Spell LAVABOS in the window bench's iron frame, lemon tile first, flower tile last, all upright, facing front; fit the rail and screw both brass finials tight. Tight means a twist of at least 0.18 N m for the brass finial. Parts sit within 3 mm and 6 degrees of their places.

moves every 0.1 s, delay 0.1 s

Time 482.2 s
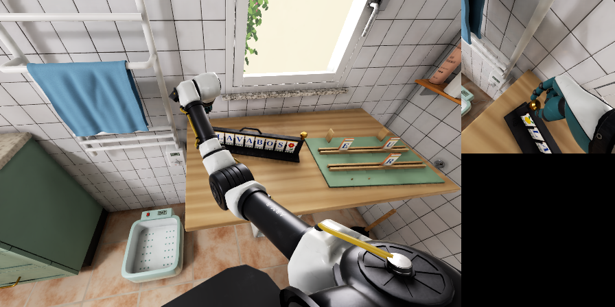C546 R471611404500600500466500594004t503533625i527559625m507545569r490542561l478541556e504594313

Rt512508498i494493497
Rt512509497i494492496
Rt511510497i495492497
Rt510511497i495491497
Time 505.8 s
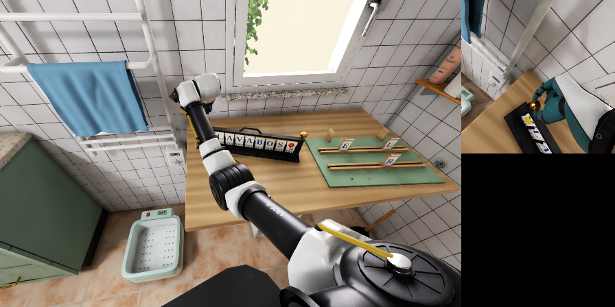C546 R471611404500600500466500594009t508530625i521563625m507545569r490542561l478541556e504594312

Ri495491497
Rt509512497
R499498498t503499500i498502500
Rt502496499i500505500
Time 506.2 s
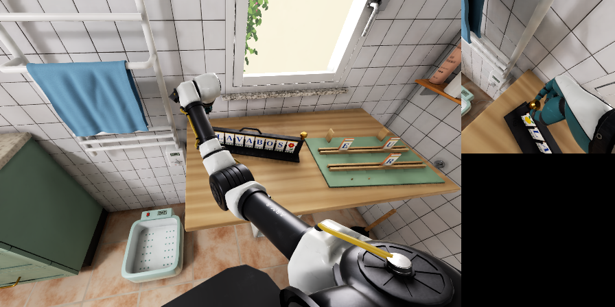C546 R471611404501600500466500594012t514528625i515564625m507545569r490542561l478541556e504595312

Rt499496499i501505500
Rt494498500i506502500
Rt488502500i512498500
Rt486507500i514494500
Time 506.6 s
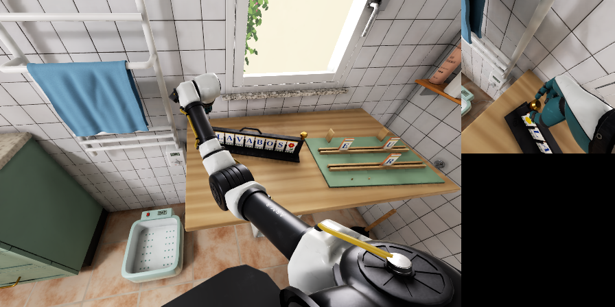C546 R471611404500600500466500594017t509525625i522568625m507545569r490542561l478541556e504594312

Rt490508500i510492500
Rt497509500i502492499
Rt505511500i496490498
Rt509512499i493489497
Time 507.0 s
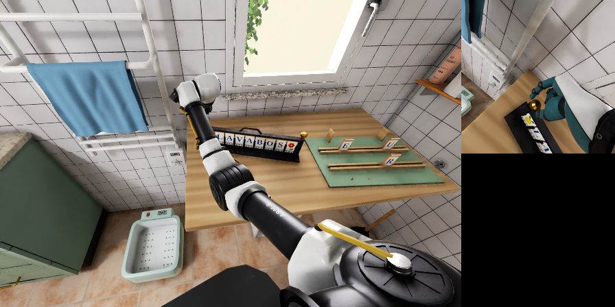C546 R471611404500600500466500594002t500534625i529558624m507545569r490542561l478541556e504594312

Rt510507500i495492498
Rt510506499
Rt510506499i495493497
Rt510507498i494493497
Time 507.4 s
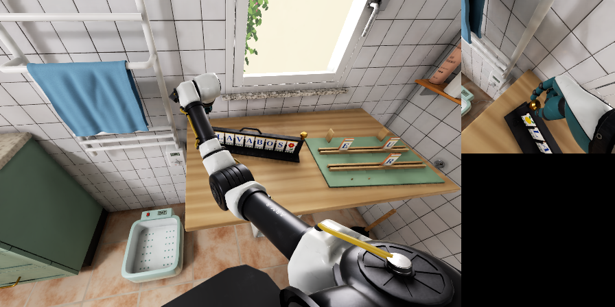C546 R471611404500600500466500594004t503533625i527559625m507545569r490542561l478541556e504594312

Rt511508498i493493497
Rt512508497i494492496
Rt512510497i495492497
Rt511511497i496491497
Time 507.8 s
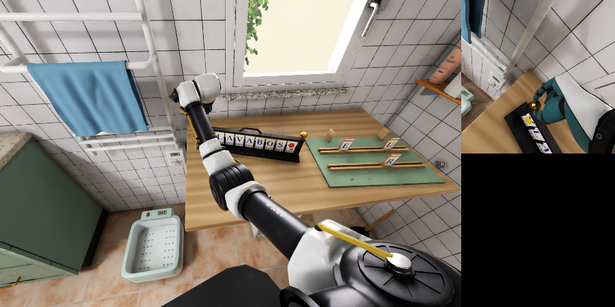C546 R471611404500600500466500594010t509529625i520563625m507545569r490542561l478541556e504595312

Rt510512497i497490497
Rt505499500i497502500
Rt504496500i498504500
Rt503496500i499505500
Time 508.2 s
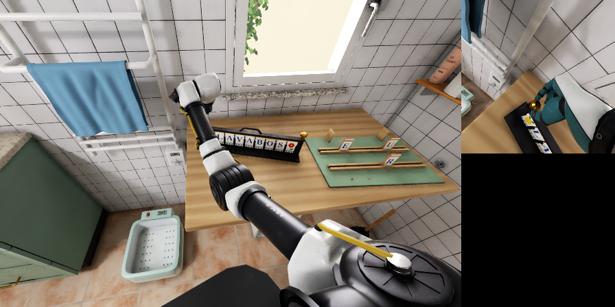C546 R471611404500600500465500594014t514527625i516566625m507545569r490542561l478541556e504595312

Rt497498500i503503500
Rt490501500i509500500
Rt486505500i514495500
Rt487507500i512493500
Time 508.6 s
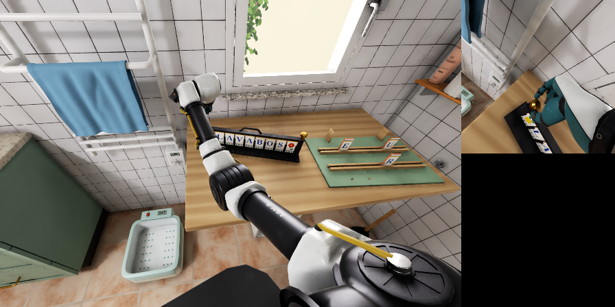C546 R471611404500600500466500594015t505526625i525567625m507545569r490542561l478541556e504594312

Rt495508499i506492499
Rt503510499i498491498
Rt508512499i494489497
Rt510507500
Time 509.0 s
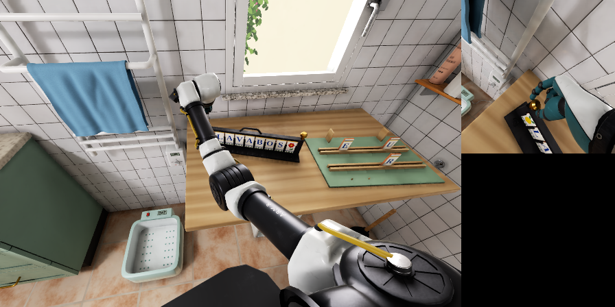C546 R471611404500600500466500594001t501535625i529558624m507545569r490542561l478541556e504594312

Ri495493498
Rt510506499
Rt510505499i494493497
Rt510505498i494493497
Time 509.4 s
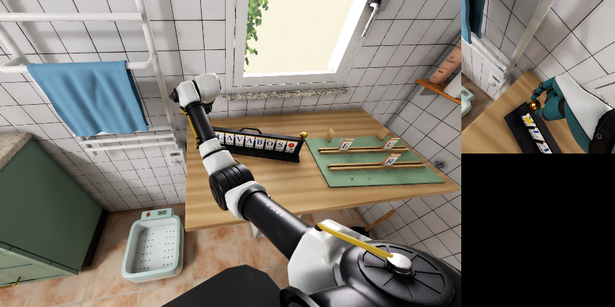C546 R471611404500600500465500594002t503535624i526559625m507545569r490542561l478541556e504594313

Rt512506498i494493497
Rt513507498i495493497
Rt513508498i495492497
Rt513509498i495491497
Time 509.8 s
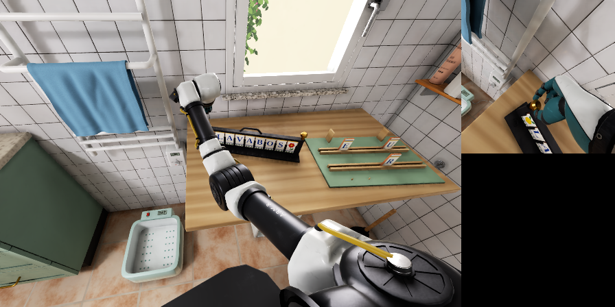C546 R471611404500600500465500594007t506531624i520563625m507545569r490542561l478541556e504595312

Rt509509498
Rt508505499i499494498
Rt506498500i500502500
Rt506494500i499505500
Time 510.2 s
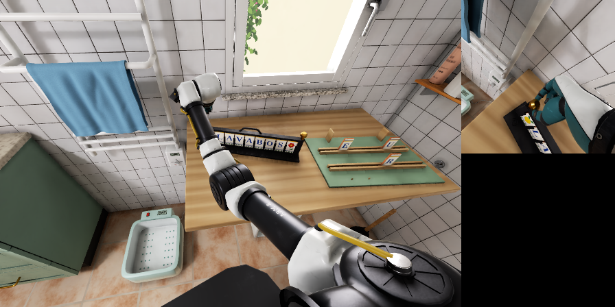C546 R472611404501600500465500594011t510529624i516565625m507545569r490542561l478541556e504594312

Ri499505500
hold
hold
hold
hold
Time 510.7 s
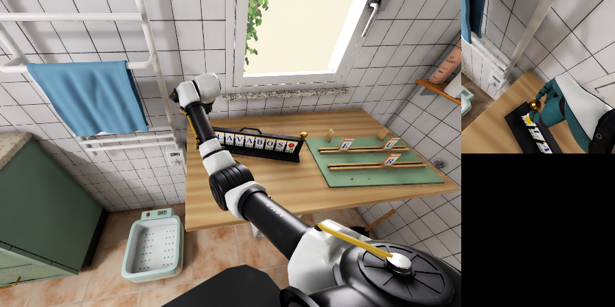C546 R471611404500600500466500594018t515524624i515570625m507545570r490542562l478541556e504595312

Rm500500502r500500502l500499501
Rl500500502
Rt500502500i500499500m500499504r500498505l501498504
R500499499t500505500i500495500
R501499499
Rt500504500i500495500
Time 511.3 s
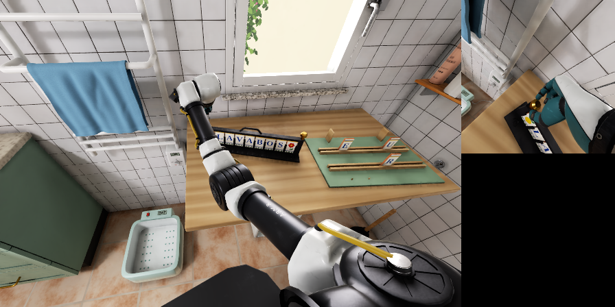C546 R471612404500600500466500594013t515527624i515566625m507544574r490540566l479539560e504595313

Rt500499500i501495500
Rt500507498i501493498r500500499
Rt501519494i503482494m500500498r500500497l500500498
Rt503529489i505473488m500500497l500500497
R500498499t503530488i505472488m500500497r500500497
Rt503530488m500500497r500500497l501500497
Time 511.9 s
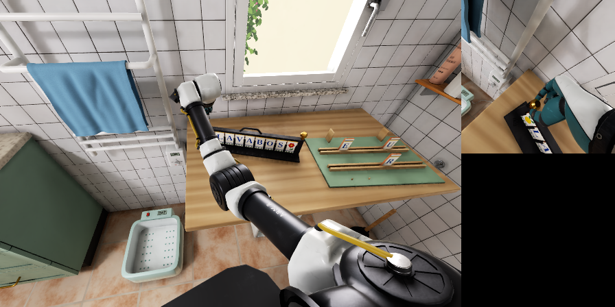C546 R472612404500600500466500594010t515529624i515563625m507544571r490540564l479539558e504595312

R500498499500501500500i505472488m500500497r500500497
R500498499500503500500m500500497r500500497l501501498
R499498499500506500500m500500497r500500497l500500498
R499498499500508500500
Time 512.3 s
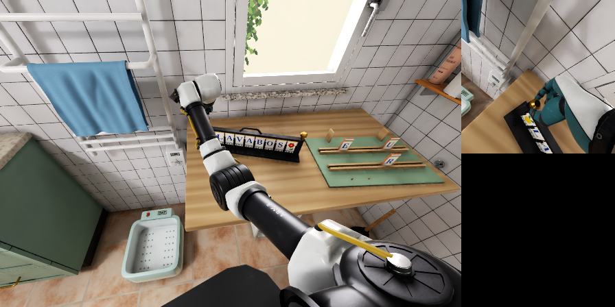C546 R472612404500600500468500595009t516529624i517563625m507544568r491540560l480539555e504595312

R499498499500508500500m500500497r499501497l500500498
R499498499500508500500
R499498499500508500500t505530488m500500497l500501499
R499498499500509500500
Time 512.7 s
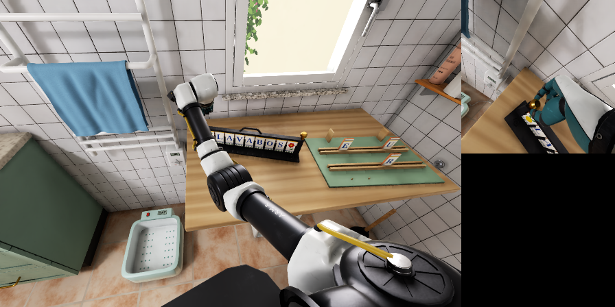C546 R472612404500600500478500598009t514529624i518563625m507544565r490541557l479540552e502594312

R500498499501509500500t507530488m500501498r500501499l500501499
R500498499501508500500
R500498499500508500500
R500498499500509500500t509530488r500502499l500501499
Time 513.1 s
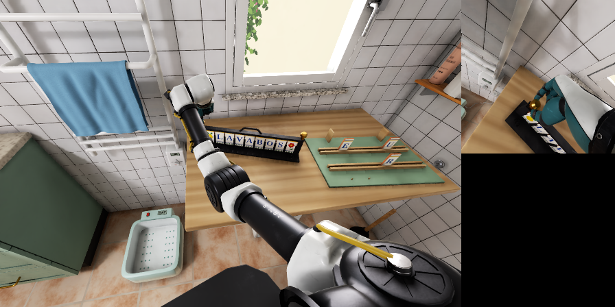C546 R472612404500600500489500599010t512529624i518563625m507545562r490541556l478541551e501594311

R500498499500509500500
R499498499500509500500
R499498499500508499500
R499498499500508499500t512530488
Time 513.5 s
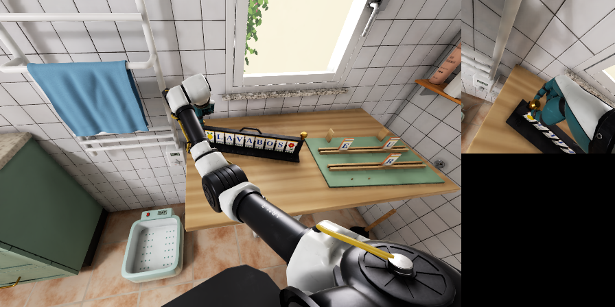C546 R472612404500600500500500600010t511529624i518563625m507545562r490543556l478542551e499593311

R500498499500508500500
R500498499500507500500
R500498499500505500500t514531488
R499498499500504500500
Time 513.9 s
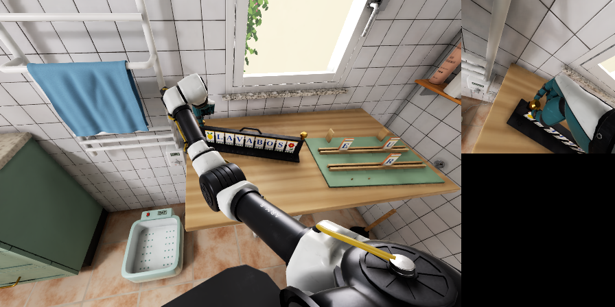C546 R472612404500600500509500600009t511529624i518562625m507545562r490543556l478542551e498592311

R499498499500503500500
R499498499500503500500t515531487
R499498499500503500500
R499498499500503500500
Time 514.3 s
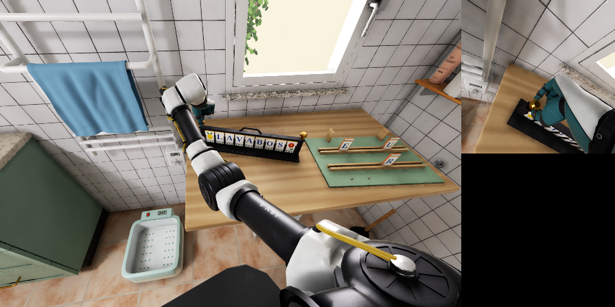C546 R472612404500600500513500599010t512529624i518562625m507545562r490543556l478542551e498591311

R499498499500503500500t516532487i502474488
R499498499500503500500
R498498499501504500500
R499498499500500500500
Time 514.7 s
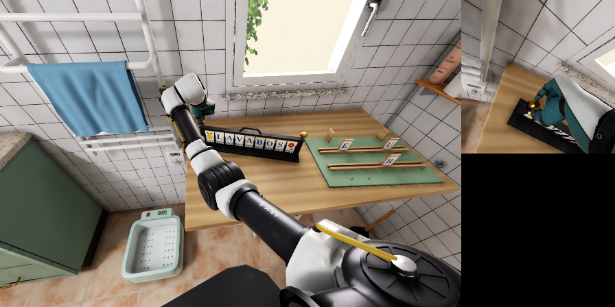C546 R472612404500600499516500599010t513529624i517562625m507545562r490543556l478542551e497591311

Rt515532486i503475489
hold
Ri502474488
Rt511532486i497471485
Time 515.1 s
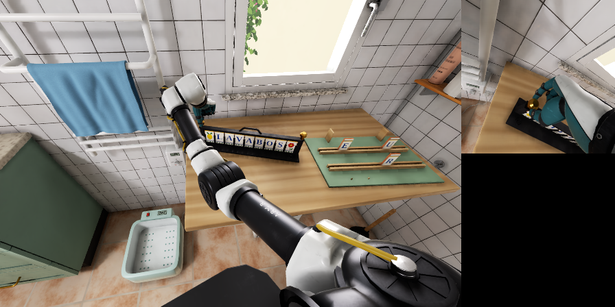C546 R473612404501600499516501599010t518528624i525562625m507545562r490543556l478542551e497591311

R495498499500499500500t508524491i498473487
R493498499500495500500t504508498i505490497
R490498499501491501500t501499500i508501501
R489498499501490501500t501497500i506503501
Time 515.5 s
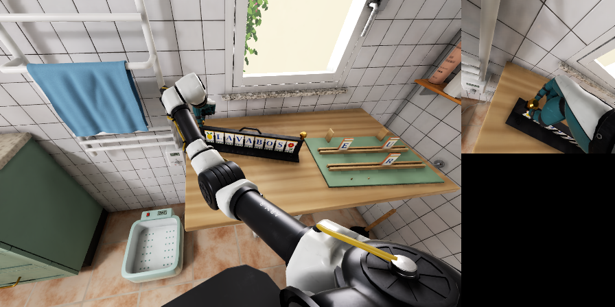C546 R472612405502600499512501599012t517526624i519562625m507545562r490543556l478542551e497591311

R492499498500491501500t503497500i504505501
R498498498500494500500t499494500i498508501m500499505r500498504l500499504
Rt498496500i496506500m500498507l500499503
Rt497498500i494504500m499499508r500498507l501498505
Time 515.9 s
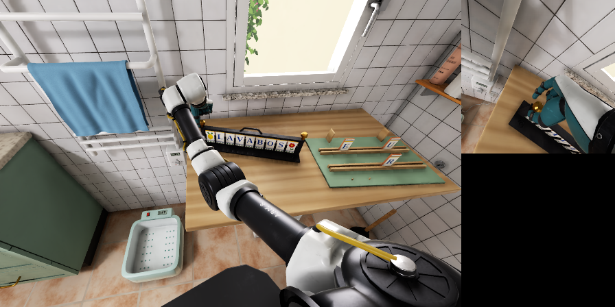C546 R470612404501600500502500600019t518522624i523568626m507544565r490542558l478541553e498592311

Rt498500500i494502499m499500506l500500503
Rm500500505r500500504l500501503
Rm500500503r500500502l500500502
R499498499500499500500t500501500i499501500r500500502
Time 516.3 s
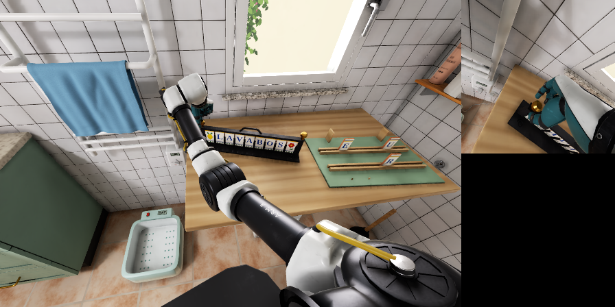C546 R470612404501600500502500600021t515521624i516571625m506543573r490541564l478541557e498592311

R499498499500493500500r500500502
R499498499501486500500l501500501
R500498498501482500500r500500501
R500498498500482500500
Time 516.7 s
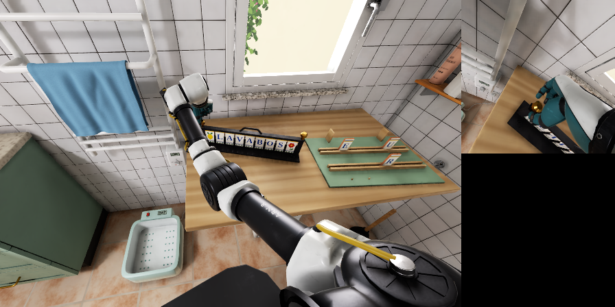C546 R470612404501600500490500599021t515522624i516572625m506543574r490541566l479540558e500593311

R499498499500482500500l500499501
R498498499500483501500
R499498499501488501500
hold
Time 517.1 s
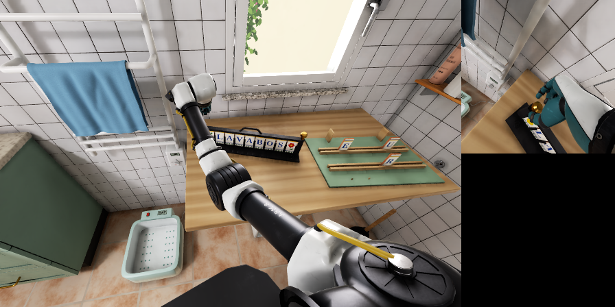C546 R470612404500600500468500595021t515522624i516572625m506543574r490540566l479539559e503594312

hold
hold
Rt499505500i499496500
hold
Rt500505500i500495500
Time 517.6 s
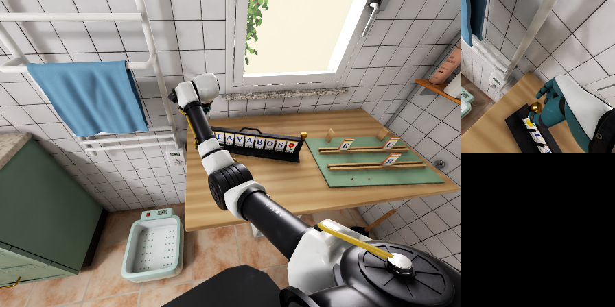C546 R470612404500600501465499594018t515524625i515570625m506543574r490540566l479539559e503594312

Rt500499500i500495500
Ri500495500
Ri500495500
Ri500495500
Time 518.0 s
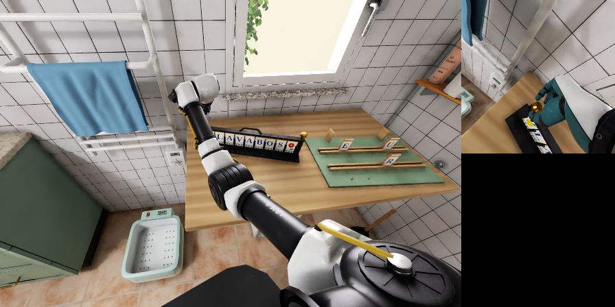C546 R470612404500600501465499594016t515523625i515565626m506543574r490540566l479539559e503594313

Ri500495500
Ri501494500
Ri501494500
Rt500508499i501494498
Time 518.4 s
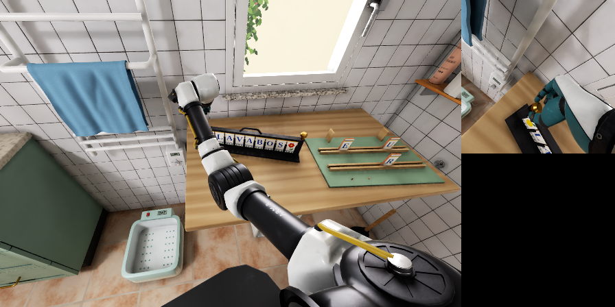C546 R470612404500600501465499594014t515523625i516560626m506544574r490540566l479539559e503594312

Rt501518496i502485494m500500497r500500497l500501498
Rt502525493i504478490l501500497
Ri504478490m500500497r500500497l501501497
Rt502525492i504476489m500500497r500500497l501501498
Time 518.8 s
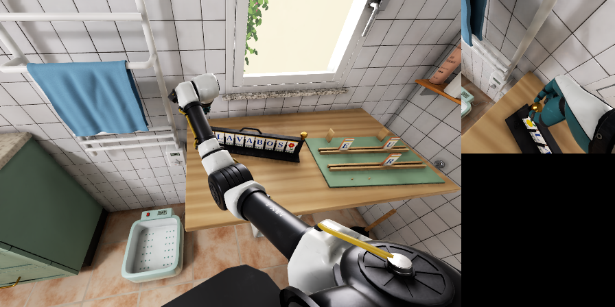C546 R470612404500600501465499594010t515525624i516558625m506544571r490540564l479539557e503594312

Rt501517495i502484494m500500497r500500497l501500498
Rt502519495i500485494m500500497r500500497l500500498
Rt503522494i501482492m500500497r500500497l500500498
R501498499500500499500t503524492i503478490m500500497l500500498
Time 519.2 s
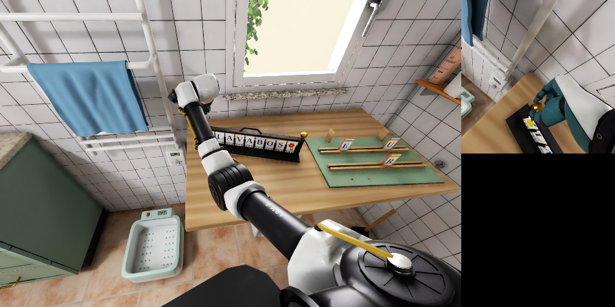C546 R469612404499600501465499594008t516527624i517556625m506544568r490540560l479540554e503594312

Rt502526491i503476488m500500497r500501497l500501498
Rt502529489i504473486m500500497l500501498
Rt502529489i504472486m500501498
R502498500500503500500m500501498r499501499l500501499
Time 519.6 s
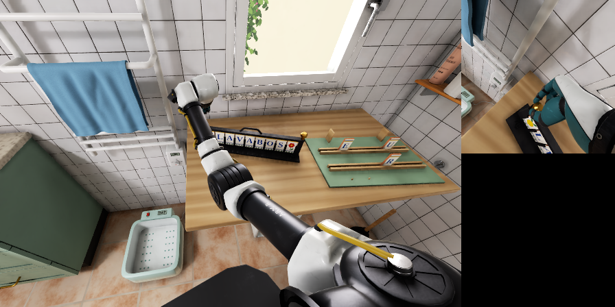C546 R469612404500600500465500594006t517529624i517556625m506544564r491541557l479541552e503594312

R503497500500506500500i505473486
R503498499500508500500
R502498499500509499500r500501499
R503498499500509499500
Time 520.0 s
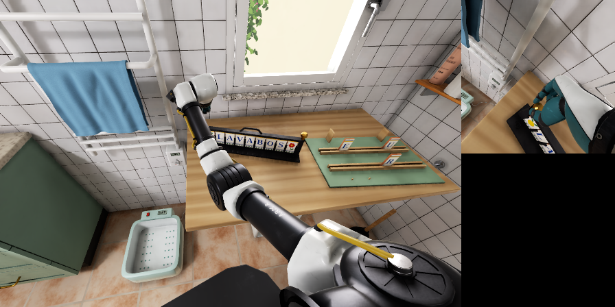C546 R469612404499600500472500596001t519533623i517554624m506545562r490542556l478542551e502594312

R506497499500509499500t498520492i504477488r500501499
R506497499501509500500t498519492
R506497499500509499500t494495504i499503503m500499512r500498510l501497509
R505498499500509499500t495497503i499501501
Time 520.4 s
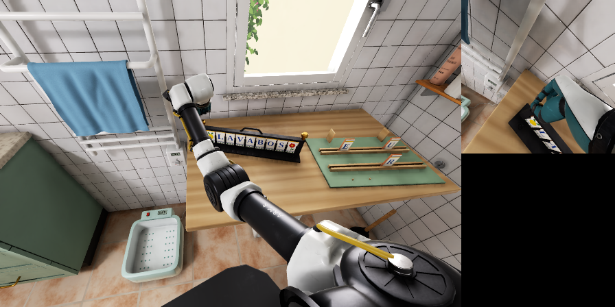C546 R469612404499600501483499599000t520541621i517550624m506545563r490543556l478542551e501593311

R506498499500509499500t495500503
R506500499500509499500t496502501
R506500499500509499500t496503500
R506500499500509499500t496504498i500495498l500500499
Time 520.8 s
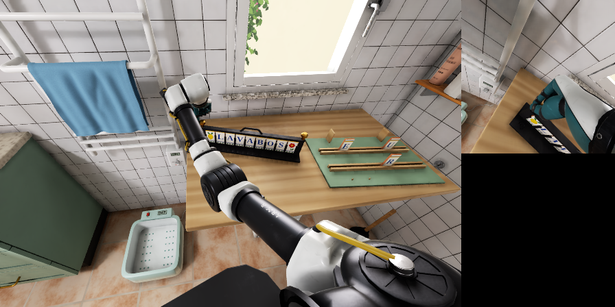C546 R469611404499600500494500600000t519540625i517551625m506544574r490541566l479539560e499592310

R506499499500509499500t497506498i501494498m500500499r500500499
R507499499500509499500t497509497i501492497m500500498r500500498l500500498
R507499499500509499500t497512496i502490496m500500497r500500497l500501498
R506499498500509499500t497509497i501492498m500500497l500501498
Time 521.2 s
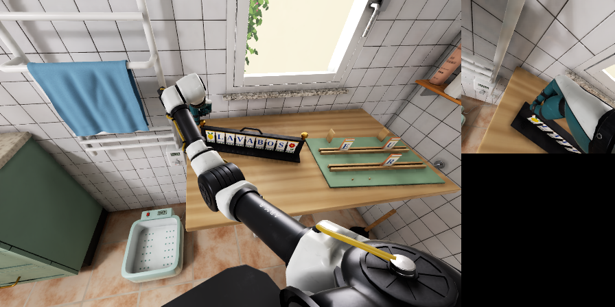C546 R469611404499600501505499600000t519539625i517550625m506544573r490541564l479539558e498591310

R506499498499509499500
R506499498499509499500t497513495i501489495
R507499499500509499500t501531484i506469483m500500497r500500497l501501498
R507499499500509499500
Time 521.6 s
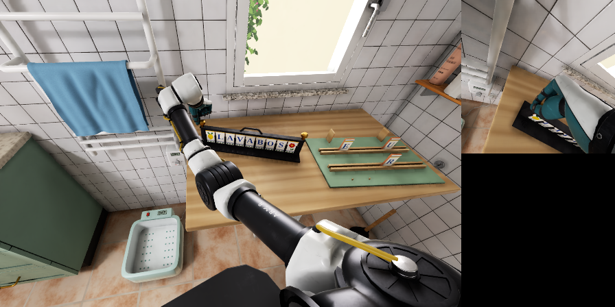C546 R469611404499600500515500599000t518541624i517551625m506544570r490541563l478540557e497589310

R507499498500509499500m500500497l501501498
R507499498499509499500m500500497r500501497l500500498
R507499498499509499500m500500497l500500498
R507499498500509499500m500500497r500501497l500500498
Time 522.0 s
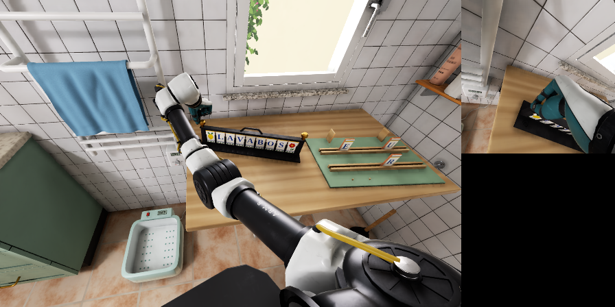C546 R469611404499600500526500597000t519542624i517550625m506544566r490541559l479541554e496587310

R507499498500509499500l500501498
R507499498500509499500m500501498r500501498
R507499498499509499500l500501499
R507499498499509499500r499501499
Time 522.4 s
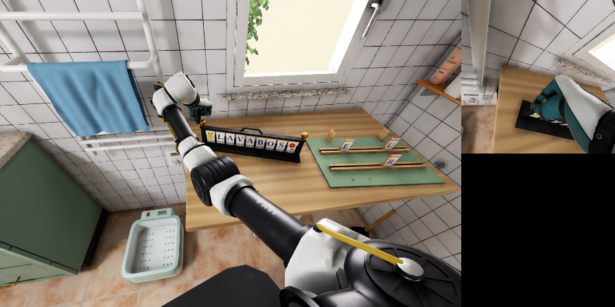C546 R469611404499600501536500593000t519542624i517550625m506545563r490542556l478542552e495585311

R507499497499509499500
R507499497500507499500t500529485
hold
hold
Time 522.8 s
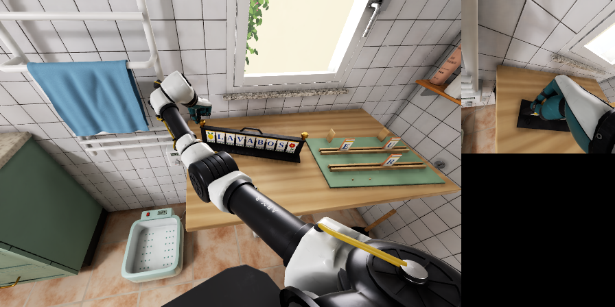C546 R469611404499600501544500590000t519542624i517550625m506545563r489543556l478542551e494583311

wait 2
R501498498500500500500
Rt500528485i506471483
Ri506472484
Rt500527485
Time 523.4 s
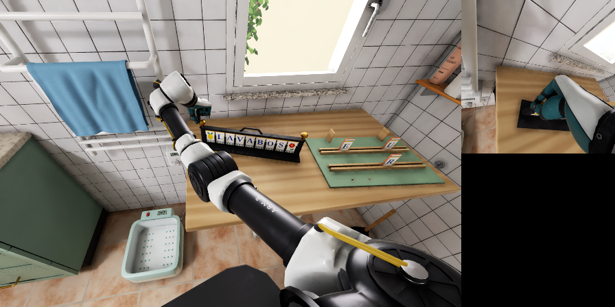C546 R468611404498600501544500590000t519542624i517550625m506545563r489543556l478542551e493583311

Rt500526485i506473484
Rt500525485i506474484
R508499497500497500500t499518489i504481489m500500501r500500501l501499501
R515500496500493500500t497499497i500502499m500499505r500500503
